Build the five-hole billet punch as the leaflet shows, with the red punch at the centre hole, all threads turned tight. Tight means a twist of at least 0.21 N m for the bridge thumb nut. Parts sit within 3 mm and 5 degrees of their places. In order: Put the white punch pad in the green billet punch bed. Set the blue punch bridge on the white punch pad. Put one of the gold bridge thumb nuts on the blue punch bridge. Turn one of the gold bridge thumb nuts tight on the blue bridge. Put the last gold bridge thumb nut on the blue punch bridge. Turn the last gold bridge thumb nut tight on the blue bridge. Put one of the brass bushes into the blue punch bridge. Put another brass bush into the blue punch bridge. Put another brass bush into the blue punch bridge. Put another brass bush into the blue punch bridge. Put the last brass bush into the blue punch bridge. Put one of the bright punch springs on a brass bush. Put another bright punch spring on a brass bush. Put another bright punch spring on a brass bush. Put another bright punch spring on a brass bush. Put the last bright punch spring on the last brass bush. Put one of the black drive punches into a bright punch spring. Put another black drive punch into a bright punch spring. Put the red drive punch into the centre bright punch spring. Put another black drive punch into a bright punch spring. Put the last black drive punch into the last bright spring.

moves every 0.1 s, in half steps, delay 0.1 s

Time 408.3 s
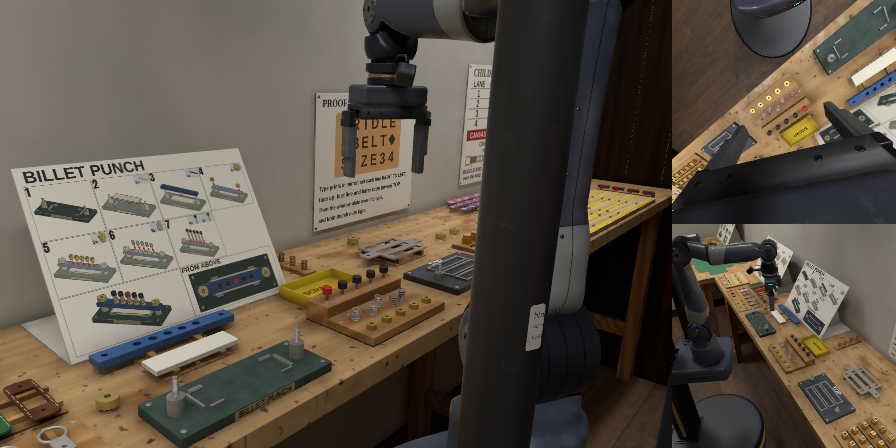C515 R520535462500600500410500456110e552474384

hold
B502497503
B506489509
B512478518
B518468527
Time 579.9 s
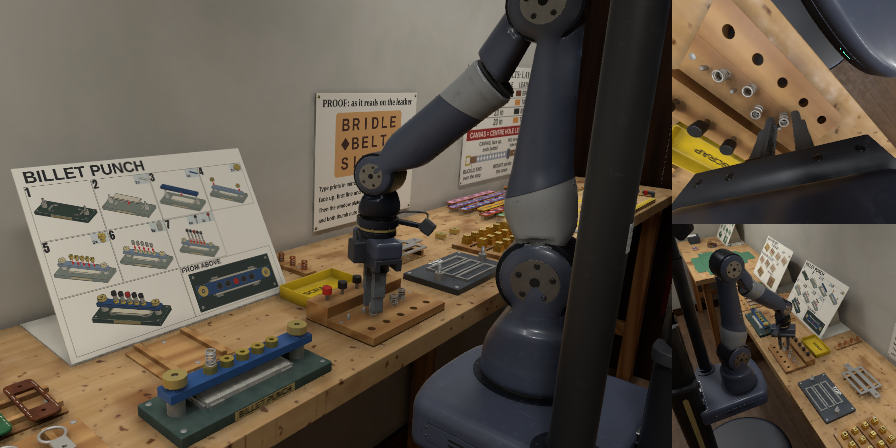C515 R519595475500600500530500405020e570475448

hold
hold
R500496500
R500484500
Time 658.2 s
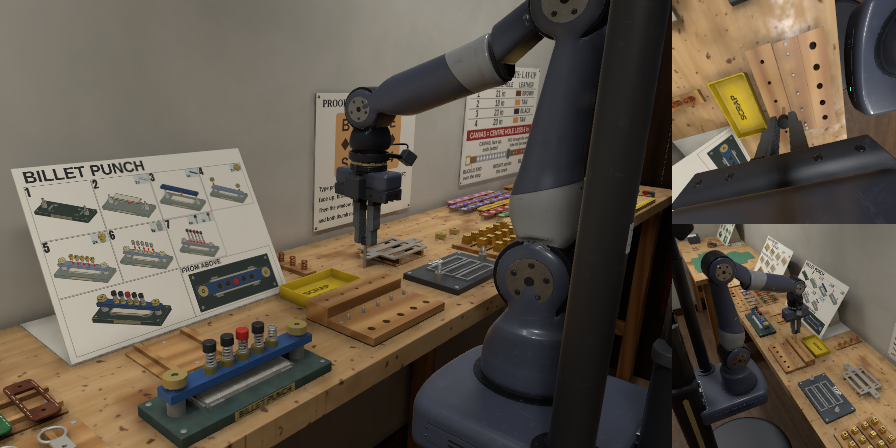C515 R513570483501600501574500433015e577474443

R449492410
R448492409
R448494409
R448494409
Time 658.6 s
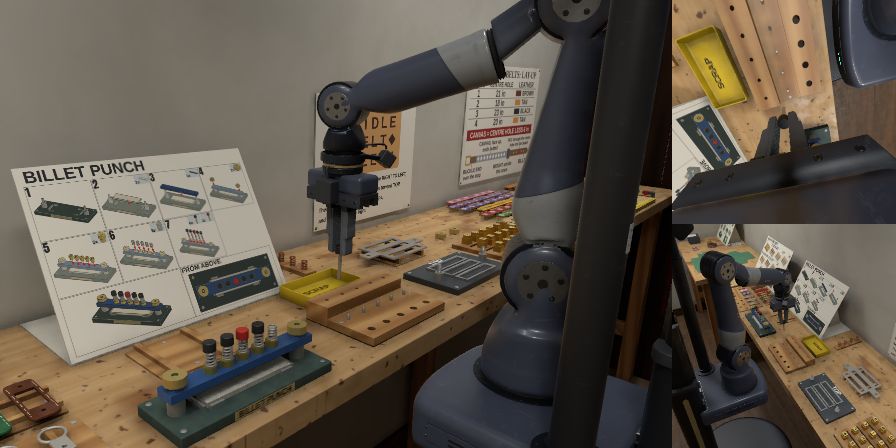C515 R502568464501600501574500433015e575474444

R449492407
R448492409
R449494410
R451496412
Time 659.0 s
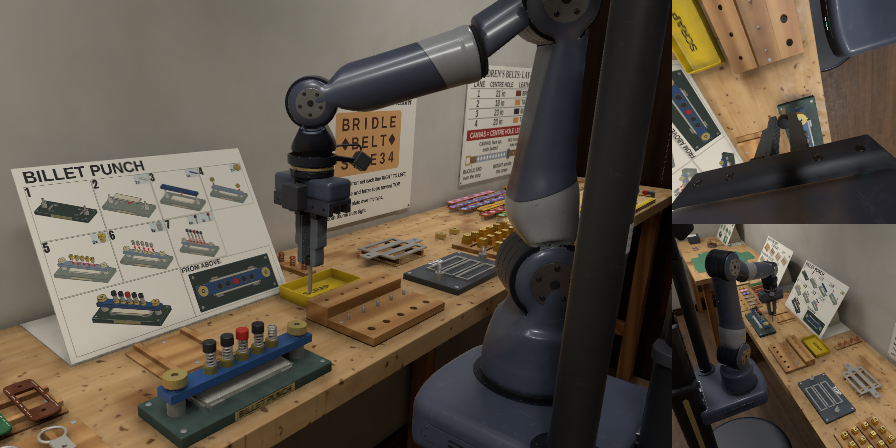C515 R490566444501600501574500433015e566475443

R454498420
R465508441
R480516465
R491512483
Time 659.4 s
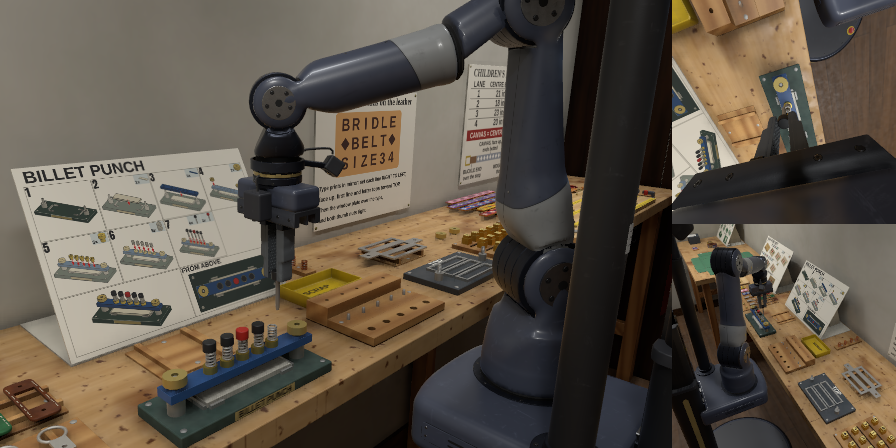C515 R481567429501600501574500433015e558476440

R498504496499500501500
hold
hold
hold
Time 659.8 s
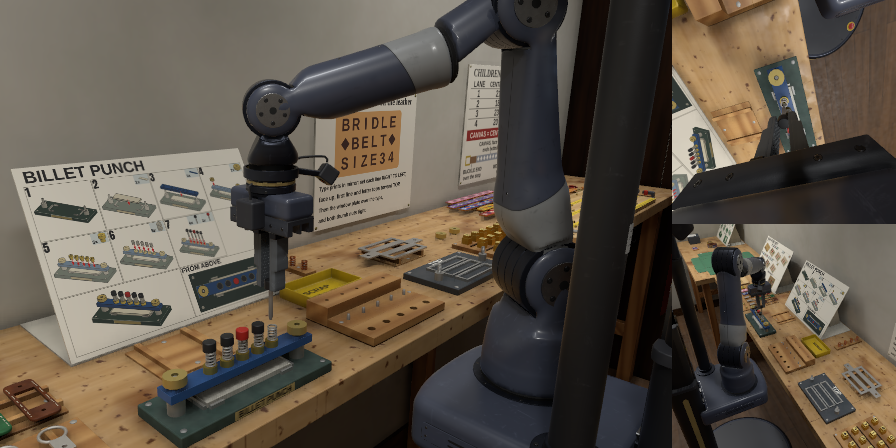C515 R481568428500600500574500433015e557476440

hold
hold
R503498503
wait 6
R503504500
R503512500
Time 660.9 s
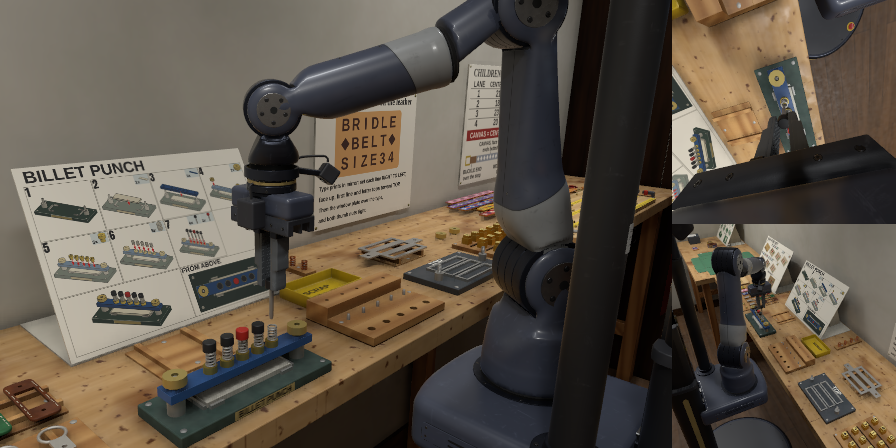C515 R481568428500600500574500433015e557476440

R503520500
R501524501
R501526501
R501528501
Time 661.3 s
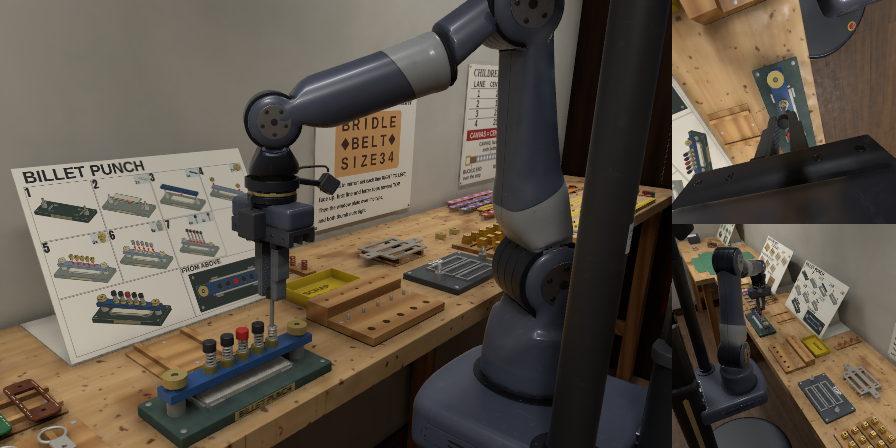C515 R481573428500600500574500433015e555477440

R501528501
R501526501
R501526501
R501524501
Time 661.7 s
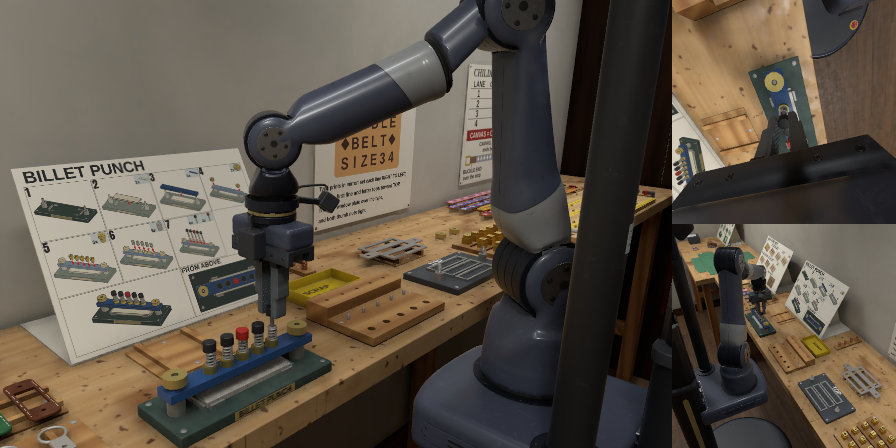C515 R481579428500600500574500433015e552478439

R501516501
hold
hold
R501500501500500500512
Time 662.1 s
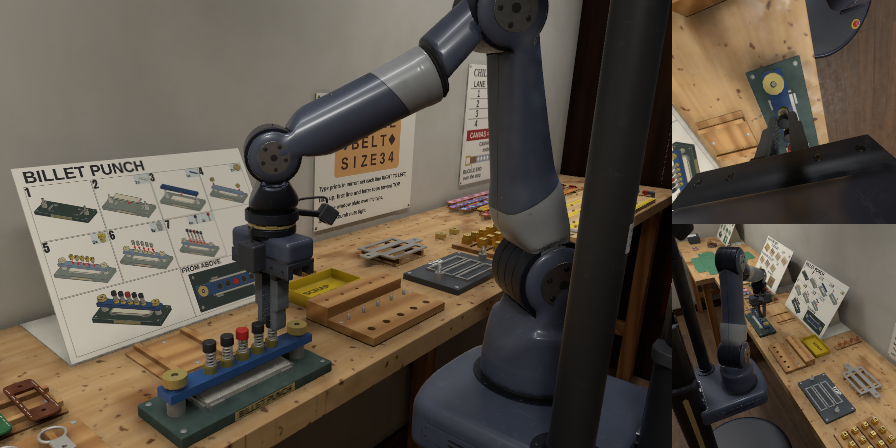C515 R481582428500600500574500433015e551478439

hold
hold
hold
R503496500
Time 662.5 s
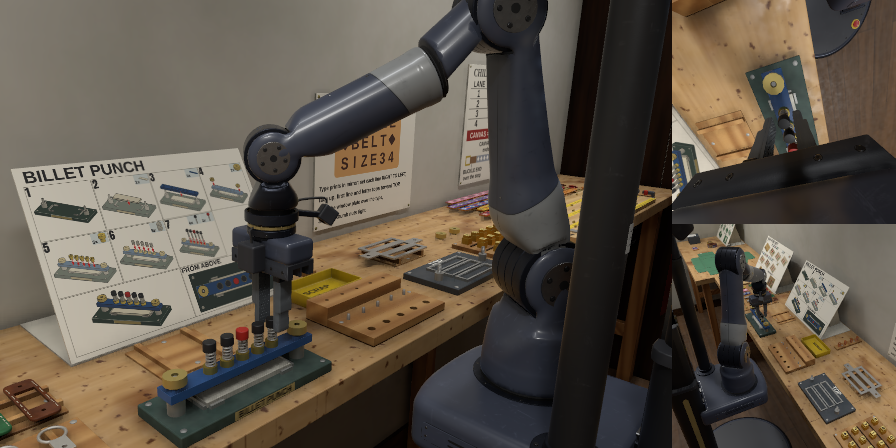C515 R481582428500600500574500433027e551478439

R503486500
R501474501
R500456503
R501440501
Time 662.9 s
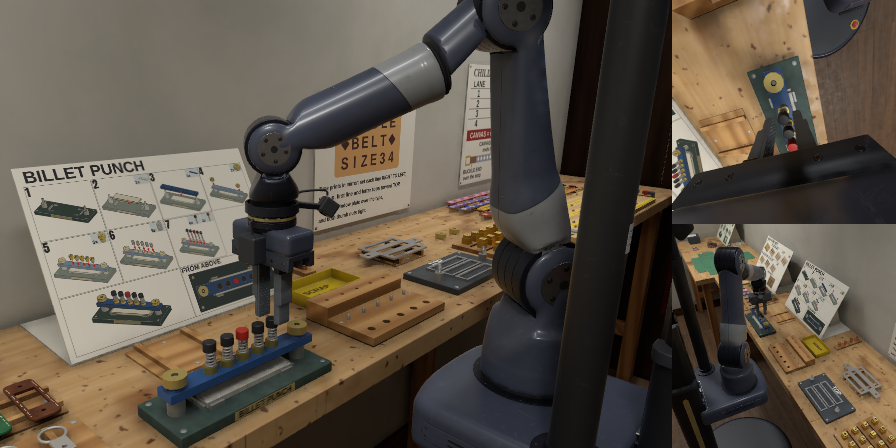C515 R481577428500600500574500433027e554477440

R501424501
R501416501500500500540
R501428501500500500540
R501450501500500500540
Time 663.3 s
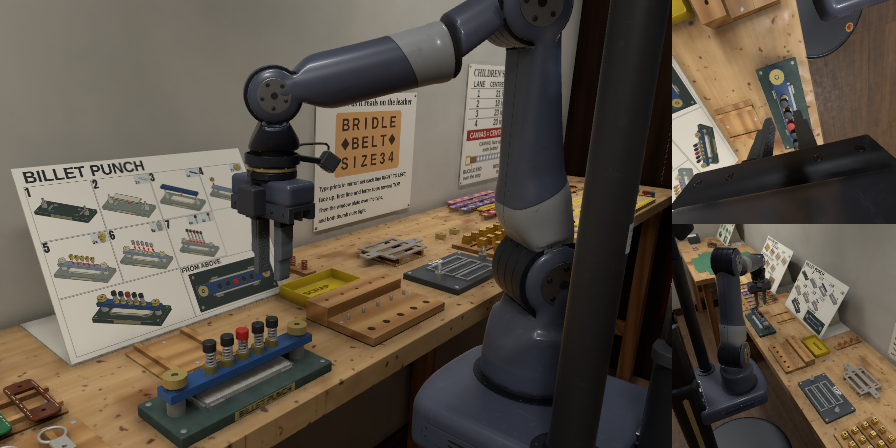C515 R481560428500600500574500433038e560476441

R501474501500500500532
hold
hold
hold
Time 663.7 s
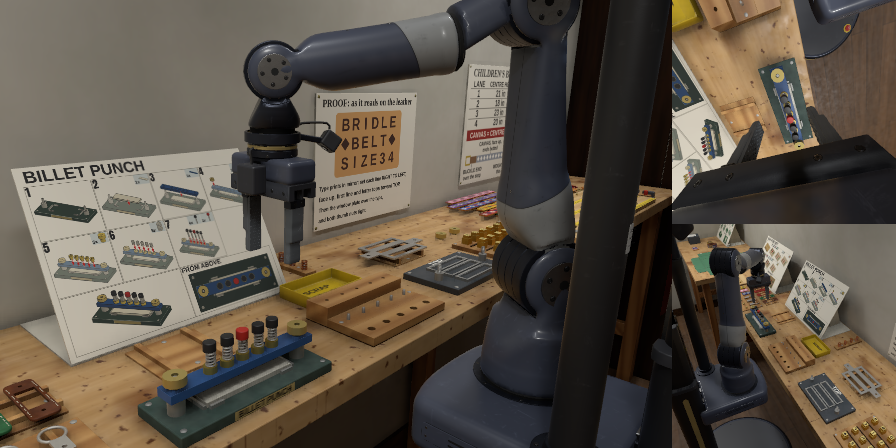C515 R481557428500600500574500433070e561476441

hold
hold
hold
hold
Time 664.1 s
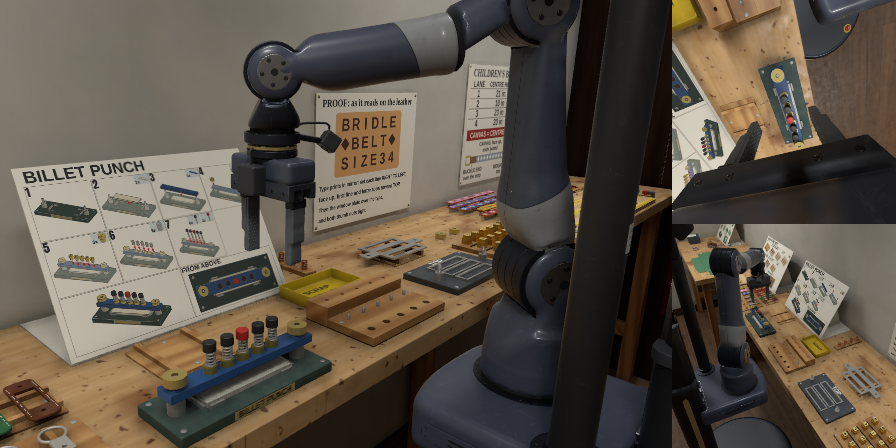C515 R481557428500600500574500433070e561476441

hold
hold
hold
hold
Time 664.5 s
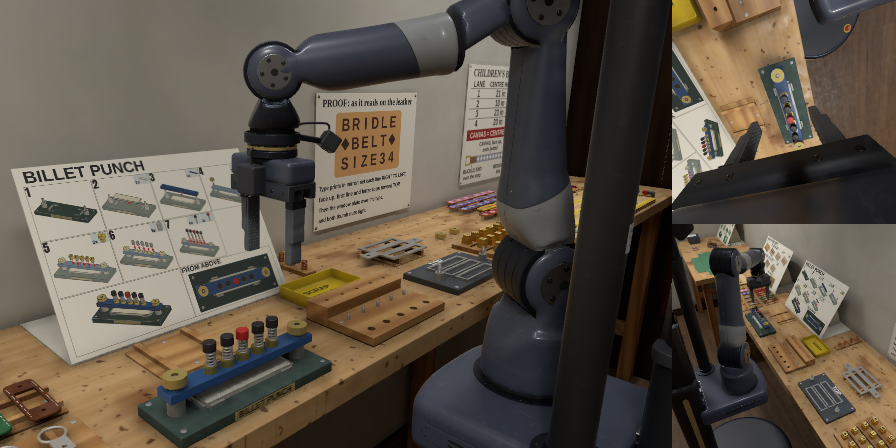C515 R481557428500600500574500433070e561476441

done
